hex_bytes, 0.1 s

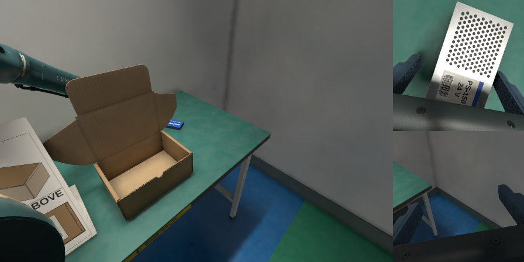R 442 112 97, 10 29 95, 97 -23 -4, 110. L -299 413 578, 13 92 38, 94 1 -33, 105. Base. Head 20 37. Camera 451, 0 60 80, 100 0 0

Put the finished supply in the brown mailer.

8008008008008008000007F580083D80580880168B800800800800800
